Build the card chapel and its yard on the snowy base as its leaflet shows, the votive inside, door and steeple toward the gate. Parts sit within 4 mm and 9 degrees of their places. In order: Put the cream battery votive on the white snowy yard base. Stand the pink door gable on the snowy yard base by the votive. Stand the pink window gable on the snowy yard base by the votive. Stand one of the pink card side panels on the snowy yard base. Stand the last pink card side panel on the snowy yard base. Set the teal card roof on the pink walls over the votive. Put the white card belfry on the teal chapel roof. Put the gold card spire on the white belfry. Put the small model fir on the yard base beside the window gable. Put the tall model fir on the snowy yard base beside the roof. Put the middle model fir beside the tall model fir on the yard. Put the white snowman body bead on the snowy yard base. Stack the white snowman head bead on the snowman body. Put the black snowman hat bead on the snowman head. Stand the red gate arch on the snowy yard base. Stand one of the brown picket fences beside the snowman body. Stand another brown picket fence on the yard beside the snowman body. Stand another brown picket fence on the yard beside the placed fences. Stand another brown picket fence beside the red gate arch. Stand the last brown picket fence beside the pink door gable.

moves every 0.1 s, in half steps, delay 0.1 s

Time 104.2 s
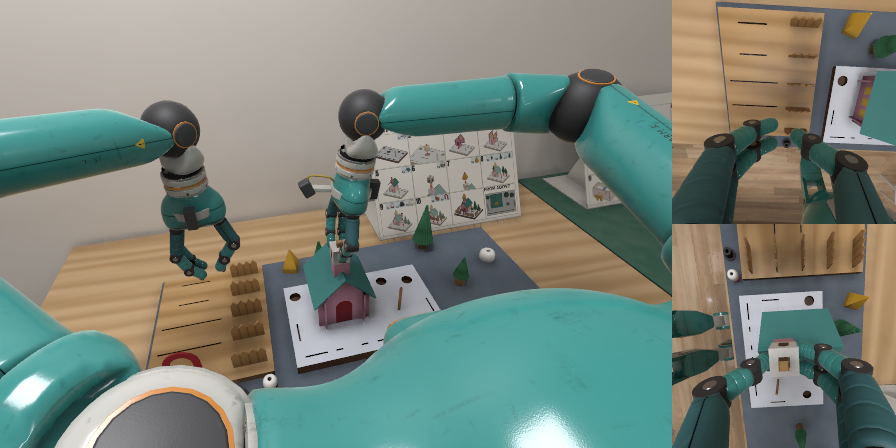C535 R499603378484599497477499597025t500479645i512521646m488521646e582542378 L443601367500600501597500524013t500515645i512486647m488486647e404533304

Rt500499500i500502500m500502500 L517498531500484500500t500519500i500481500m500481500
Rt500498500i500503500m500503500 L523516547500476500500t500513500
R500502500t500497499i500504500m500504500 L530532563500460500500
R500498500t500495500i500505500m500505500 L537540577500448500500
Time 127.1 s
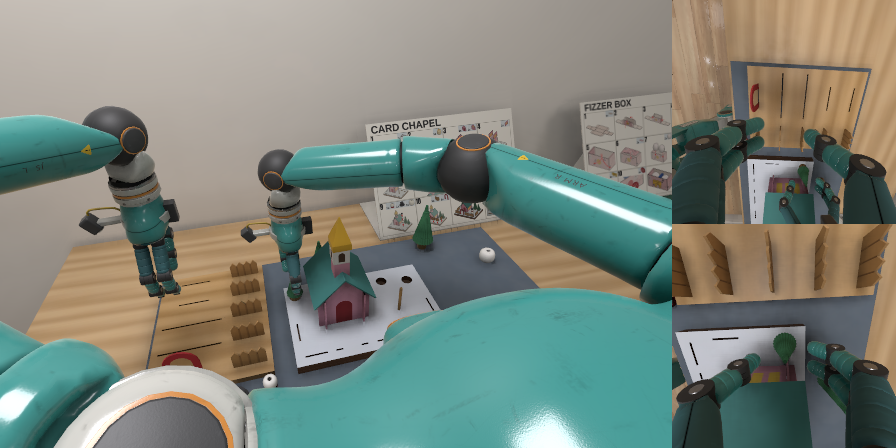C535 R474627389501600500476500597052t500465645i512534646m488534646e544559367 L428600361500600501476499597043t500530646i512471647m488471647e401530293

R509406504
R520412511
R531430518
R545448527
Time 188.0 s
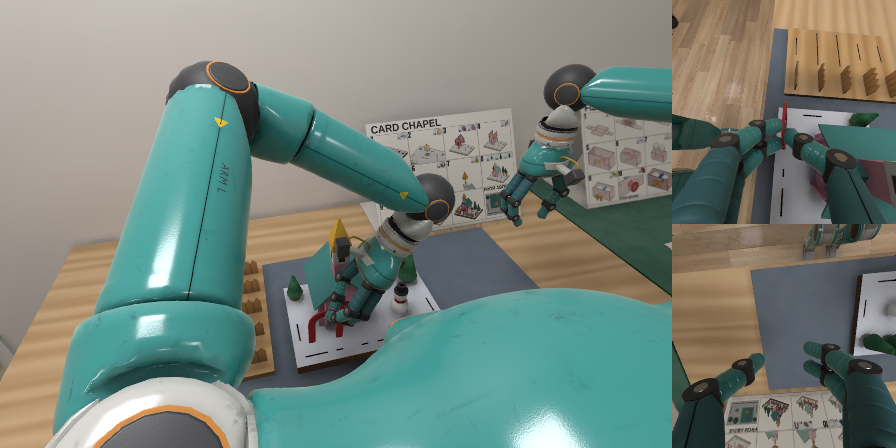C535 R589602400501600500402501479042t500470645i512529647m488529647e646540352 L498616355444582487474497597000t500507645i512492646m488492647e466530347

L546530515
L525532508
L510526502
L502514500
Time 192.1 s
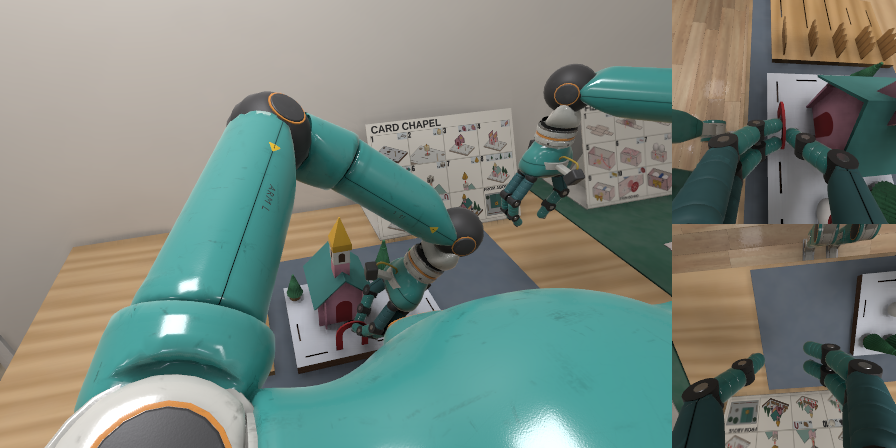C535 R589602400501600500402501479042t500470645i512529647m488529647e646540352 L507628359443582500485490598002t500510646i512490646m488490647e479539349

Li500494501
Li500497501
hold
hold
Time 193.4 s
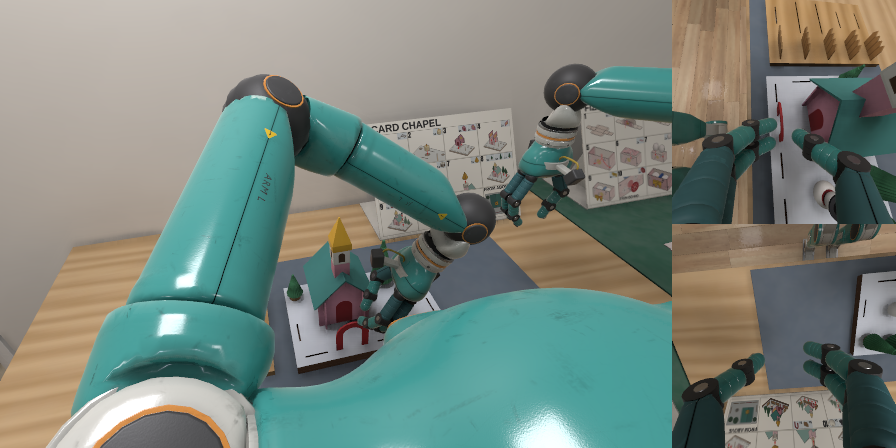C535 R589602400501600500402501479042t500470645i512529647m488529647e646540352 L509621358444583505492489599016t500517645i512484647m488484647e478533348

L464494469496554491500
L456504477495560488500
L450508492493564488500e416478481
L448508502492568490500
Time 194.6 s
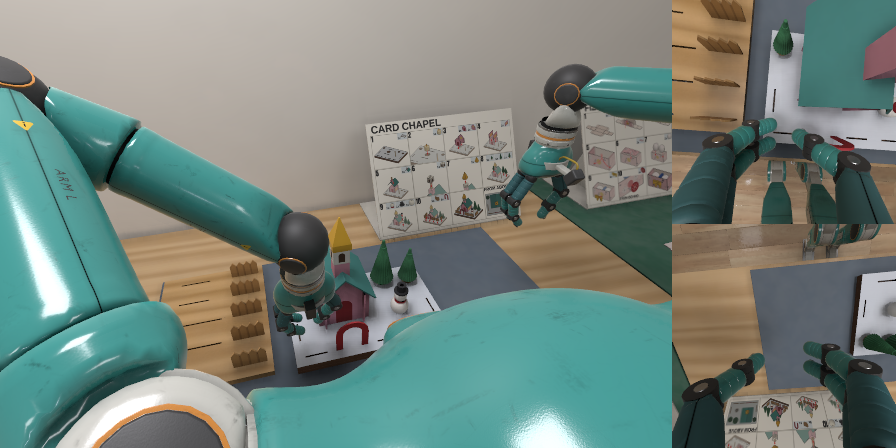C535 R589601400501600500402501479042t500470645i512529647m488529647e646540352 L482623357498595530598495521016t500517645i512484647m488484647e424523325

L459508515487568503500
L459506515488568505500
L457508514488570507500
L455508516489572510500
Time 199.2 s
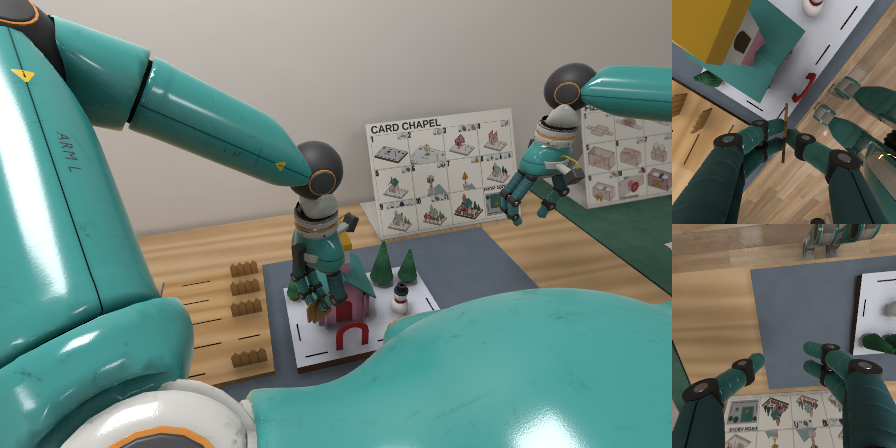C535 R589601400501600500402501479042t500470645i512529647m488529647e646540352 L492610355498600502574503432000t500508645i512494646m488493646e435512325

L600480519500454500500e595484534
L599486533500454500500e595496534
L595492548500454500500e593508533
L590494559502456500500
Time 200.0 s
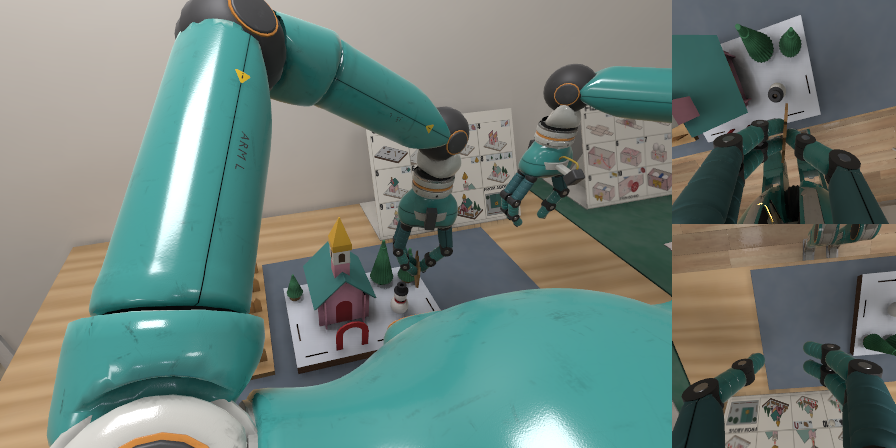C535 R589602400501600500402501479042t500470645i512529647m488529647e646540352 L533607374496600500600504494000t500508645i512494646m488493646e475514340

L546560540502470500500
L532574528502472500500
L518576517502478500500e540550512
L508568508502484500500
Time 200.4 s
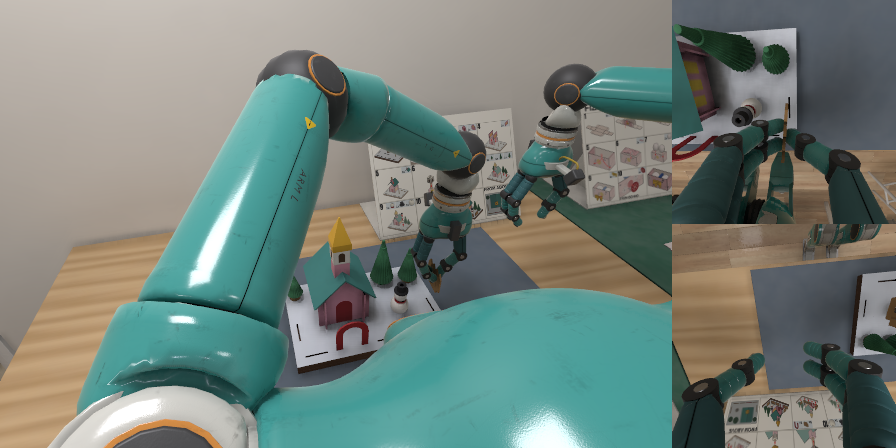C535 R589602400501600500402501479042t500470645i512529647m488529647e646540352 L542621382495600499599505516000t500508645i512494646m488493646e489528345

L503552505502488500500
L500536502
L500518500500498500500
hold
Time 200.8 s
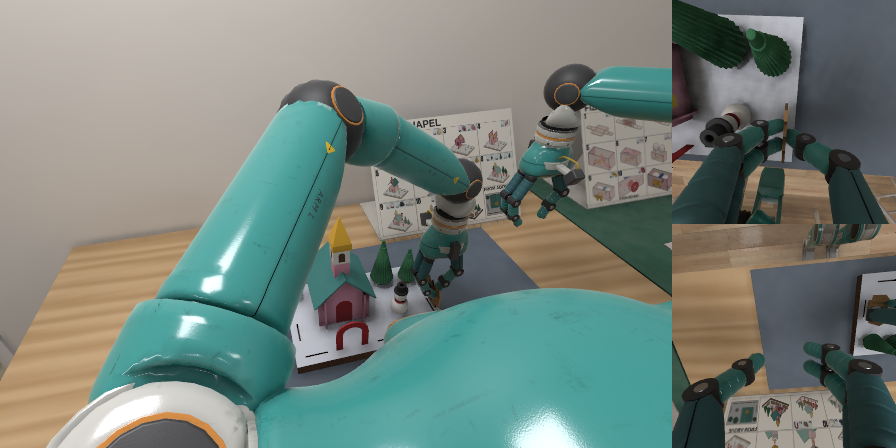C535 R589601400501600500402501479042t500470645i512529647m488529647e646540352 L543631383495600499597505523000t500508645i512494646m488493646e493535346

hold
hold
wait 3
L498502500502498499500
L496506499505498497500
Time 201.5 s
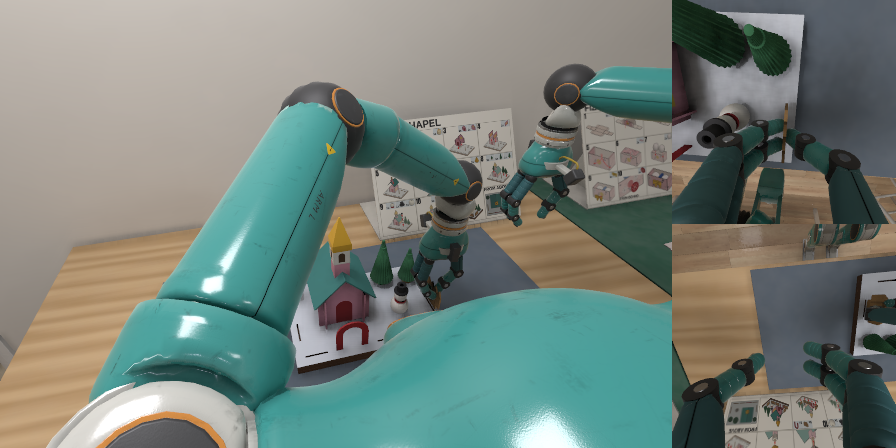C535 R589602400501600500402501479042t500470645i512529647m488529647e646540352 L543632383495600499597505524000t500508645i512494646m488493646e493536346

L498508500
L500508500
L500508500
L500508500
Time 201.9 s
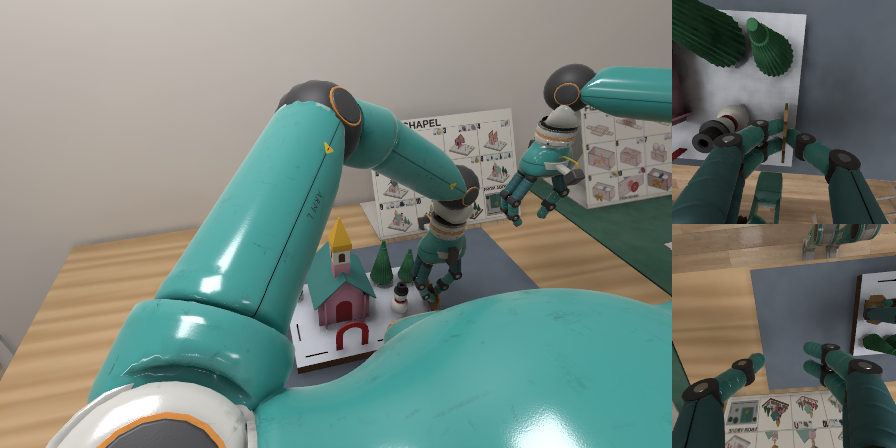C535 R589602400501600500402501479042t500470645i512529647m488529647e646540352 L543633383496600501597503525000t500508645i512494646m488493646e493535346

L500514500
L500518500
L500514500
hold
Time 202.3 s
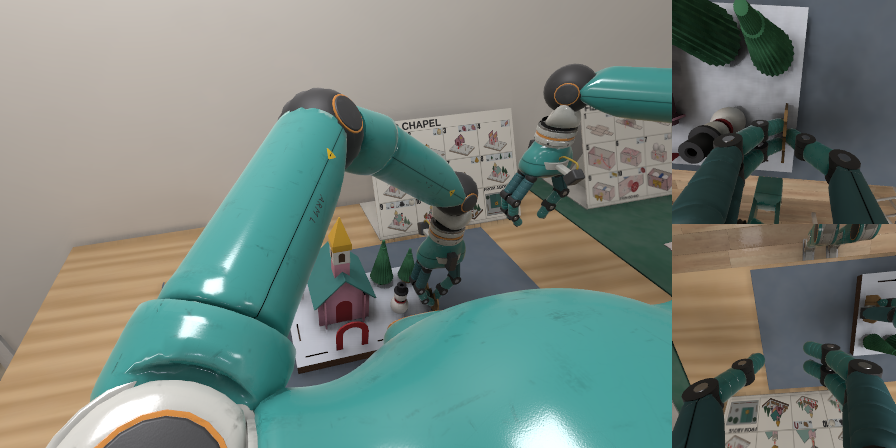C535 R589602400501600500402501479042t500470645i512529647m488529647e646540352 L543636383496600501597503524000t500508645i512494646m488493646e493537347

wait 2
Lt500493497i500506498m500505498
Lt500501500i500501500m500501500
Lt500502500i500498500m500498500
Lt500503500i500497500m500497500
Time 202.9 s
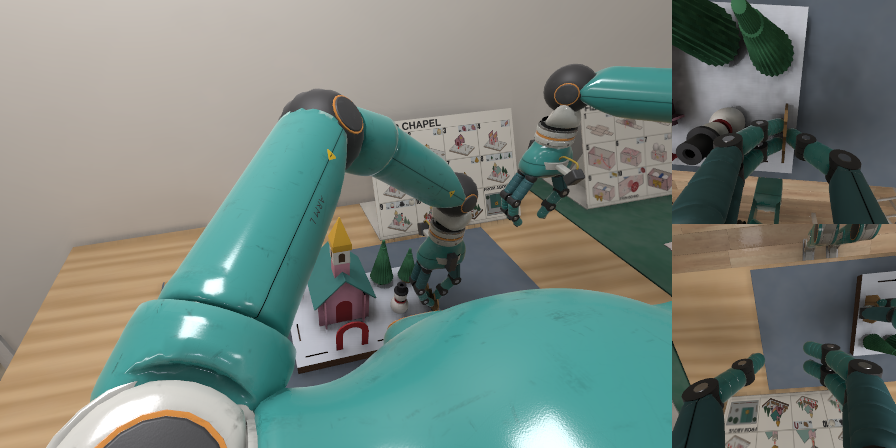C535 R589602400501600500402501479042t500470645i512529647m488529647e646540352 L543636383496600501597503525000t500510645i512493647m488493646e493538347

Lt500503500i500496500m500496500
Lt500506500i500493500m500493500
Lt500505500i500493500
Lm500495500
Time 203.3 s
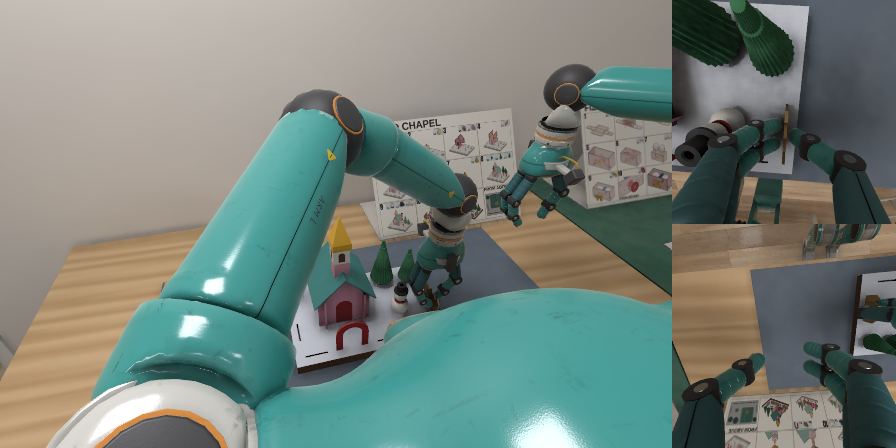C535 R589602400501600500402501479042t500470645i512529647m488529647e646540352 L543637383496600501597503525009t500514645i512488646m488488646e493538347

hold
hold
L500490500
L500476500t500501501
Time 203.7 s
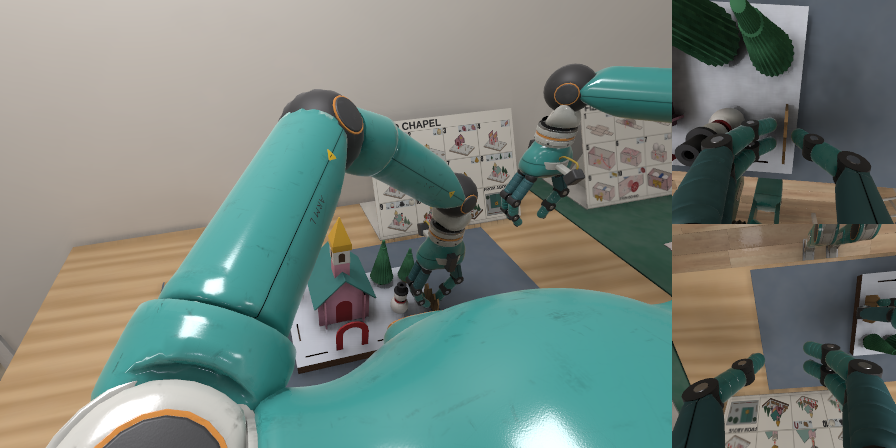C535 R589602400501600500402501479042t500470645i512529647m488529647e646540352 L543637383496600501597503524015t500517645i512484647m488484646e493538347

L498458500500498500500
L495444497500496500500
L483436486500490500500
L466436471500484500500
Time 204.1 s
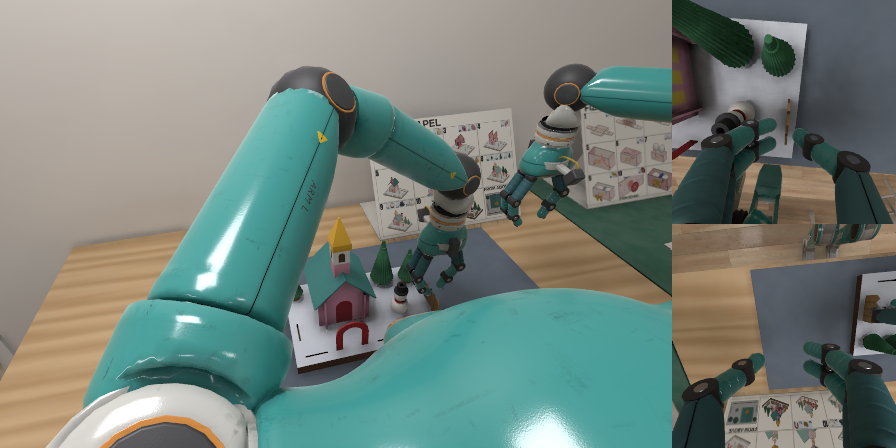C535 R589601400501600500402501479042t500470645i512529647m488529647e646540352 L542626382497600501596503527016t500518646i512484647m488484646e491532346

L449440457500478500500e453420472
L435446445500474500500e447416464
L428450439498472500500e444422459
L427452439498468500500
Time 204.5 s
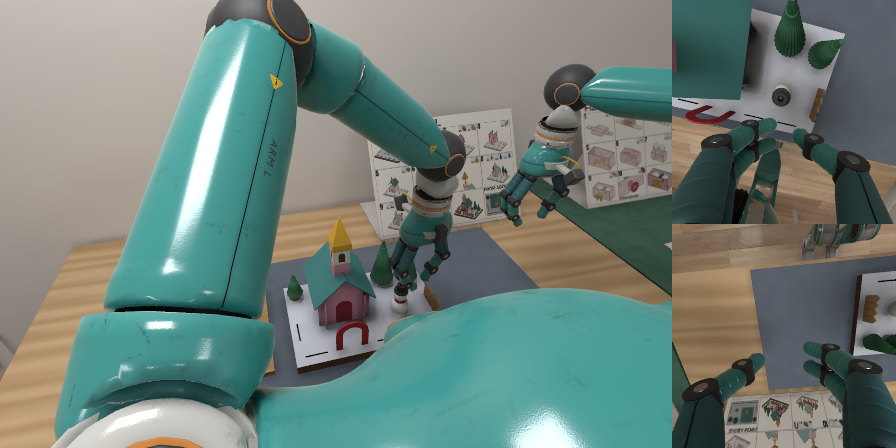C535 R589602400501600500402501479042t500470645i512529647m488529647e646540352 L530614372497600501590502543016t500518646i512484647m488484646e481515339

L424452442500466500500
L421456445498464500500
L414458456498462500500
L406462473498460500500
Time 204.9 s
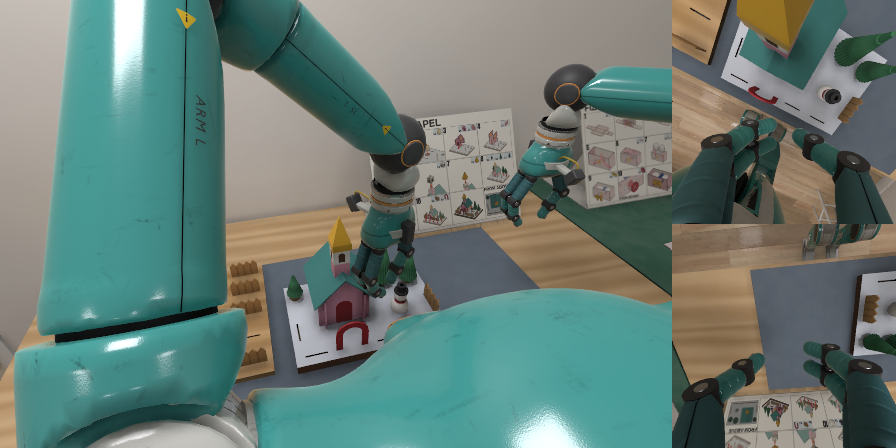C535 R589602400501600500402501479042t500470645i512529647m488529647e646540352 L513603359498600501576501566016t500518646i512484647m488484646e467499328

L403470493498460500500e413488460
L401480511500460502500e401516476
L398490529500460502500e410524482
L401498542500460500500e422532489
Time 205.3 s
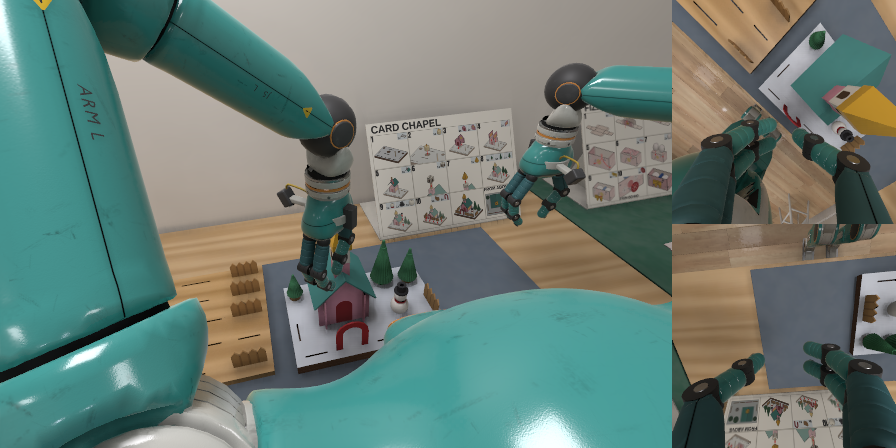C535 R589602400501600500402501479042t500470645i512529647m488529647e646540352 L491598359499600500552501585016t500518646i512484647m488484646e448496318

L407494551500460500500e437528489
Re500502500 L407502551500460500500e441540496
L409504552502462500500e447542497
L409512550501464502500e454544501
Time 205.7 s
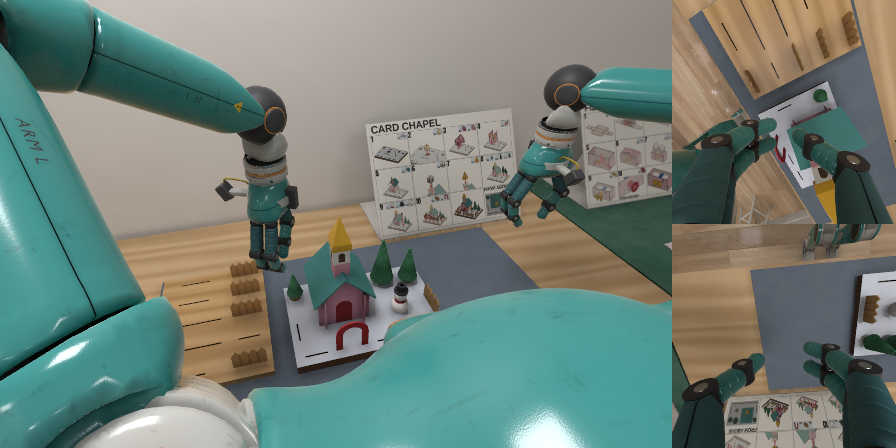C535 R589601400501600501402501479042t500470645i512529647m488529647e646540352 L470597369500600500523500597016t500518646i512484647m488484646e432504316

L419534544500466502500
L435546540502470500500
L450562529502474500500e479548519
L465582518502474500500e482554524
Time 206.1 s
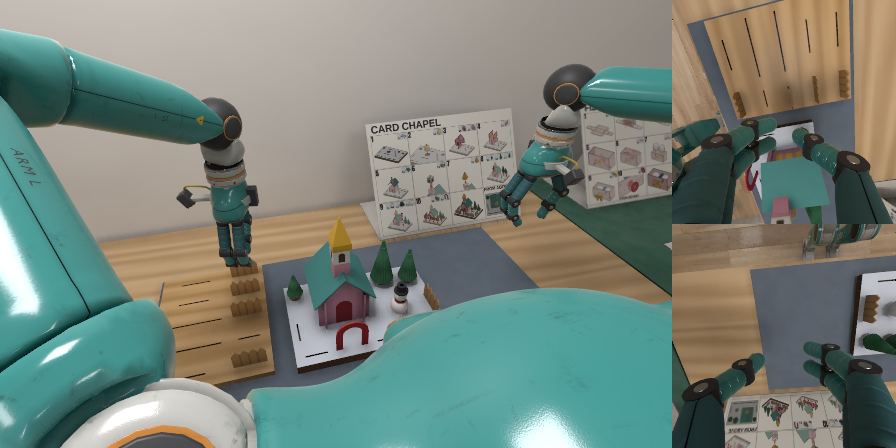C535 R589602400501600500402501479042t500470645i512529647m488529647e646540352 L453605379500600500499500600016t500518646i512484647m488484646e424513318

L479594511502474500500
L493598504502476500500
L500592500500480500500e495554528
L500578500500488500500e492552523
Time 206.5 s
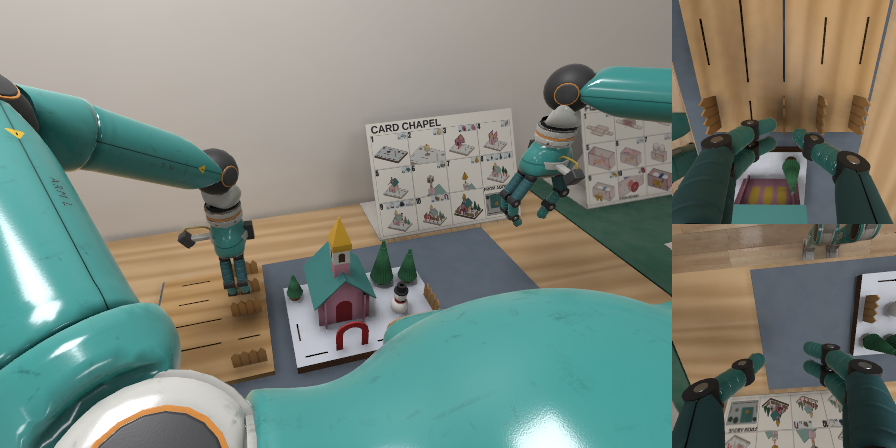C535 R589602400501600500402501479042t500470645i512529647m488529647e646540352 L449626381500600500480500598016t500518646i512484647m488484646e422524324

Re500494498 L500560500502494500500
L500542500
L502520500
L500512498
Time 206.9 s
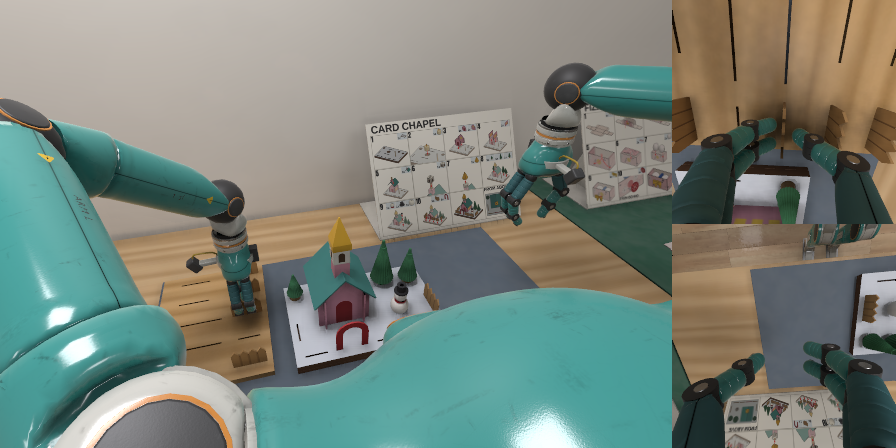C535 R589601400501600501402501479042t500470645i512529647m488529647e646539352 L449637381500600501476499597016t500518646i512484647m488484646e422533328

hold
hold
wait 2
Lt500494500i500505500m500504500
hold
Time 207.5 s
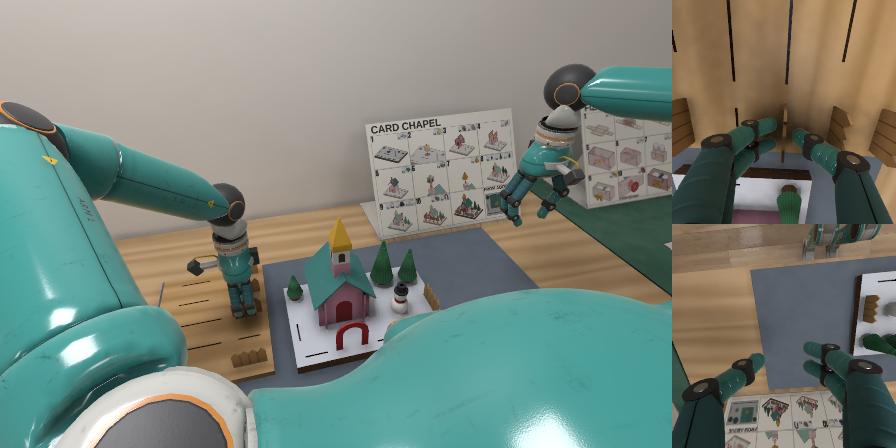C535 R589602400501600500402501479042t500470645i512529647m488529647e646540352 L449638381500600501476499597016t500517646i512484647m488484646e422534328

Lt500494500i500505500m500504500
Lt500494500i500505500m500505500
Lt500494500i500505500
Lt500494500i500505500m500505500
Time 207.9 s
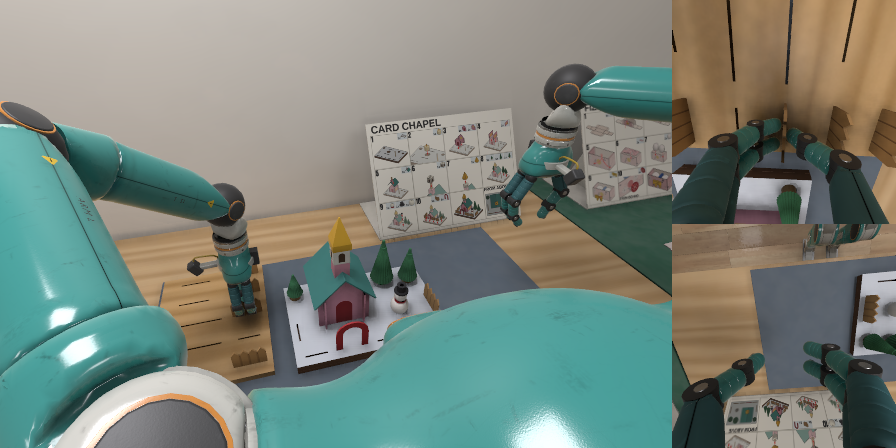C535 R589602400501600500402501479042t500470645i512529647m488529647e646540352 L449638381500600501476499597003t500510646i512490647m488489646e422534328

Lt500499500i500503500m500505500
Lt500496498i500503499m500502499
Lt500491495i500507497m500505497
Lt500485492i500511495m500509495
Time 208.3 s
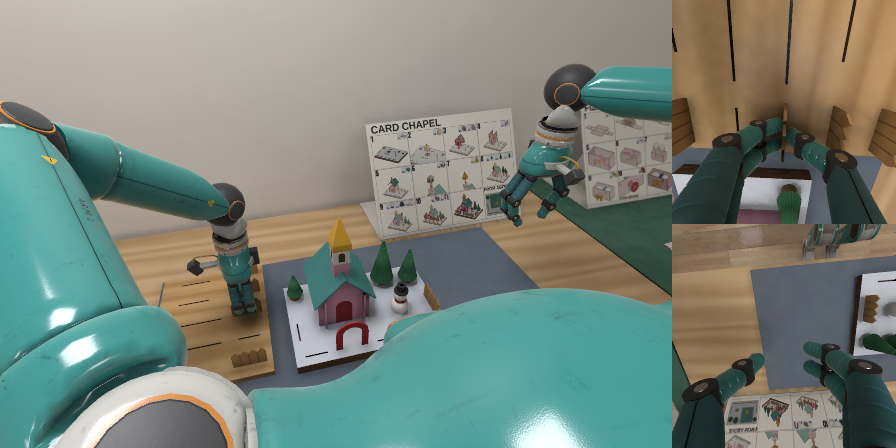C535 R589602400501600500402501479042t500470645i512529647m488529647e646540352 L449638381500600501476499597000t500508646i512492647m488491647e422533328

Lt500484492i500512494m500511495
hold
L500494500
L500484500
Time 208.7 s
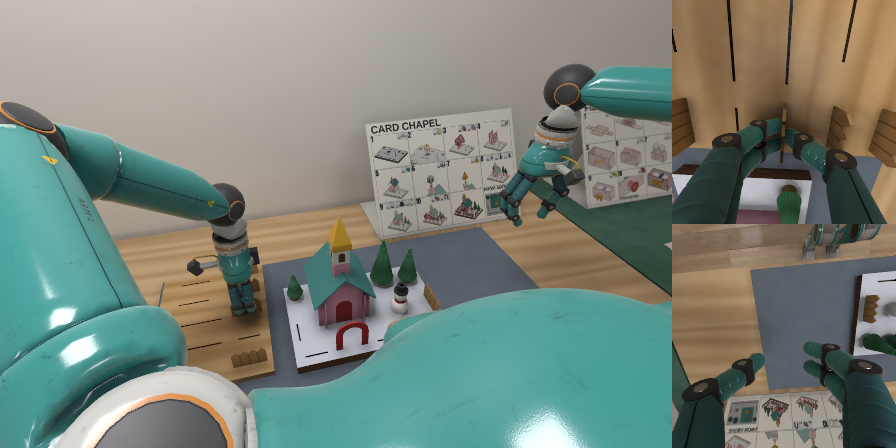C535 R589602400501600500402501479042t500470645i512529647m488529647e646540352 L449638381500600501476499597000t500507645i512492647m488492646e422534328

L500472500
L500458500
L504442499
L509424496
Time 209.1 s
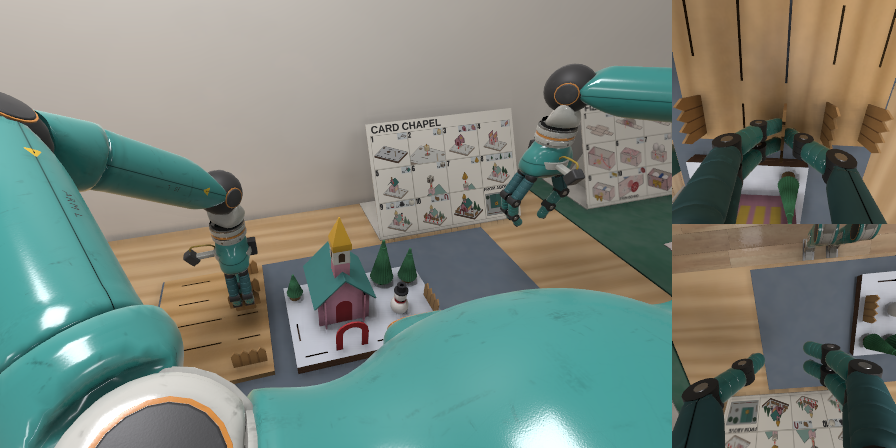C535 R589602400501600500402501479042t500470645i512529647m488529647e646540352 L449630381500600501476499597000t500507645i512492647m488492646e421530326

L519420488498500500500
L531426483
L547440475
L562454466498500500500
